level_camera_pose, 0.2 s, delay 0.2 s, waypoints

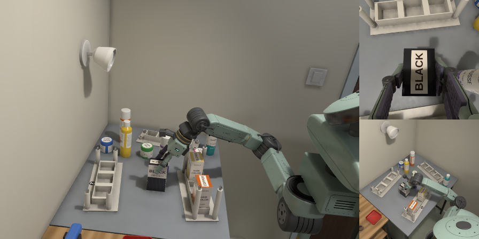R -1 693 1027, -50 87 1, 3 0 100, 49. Base. Camera 800, 5 43 90, 99 -11 0
R500673507450587501503500600049 B500500500

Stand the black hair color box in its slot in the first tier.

R500662507450586502503500600047
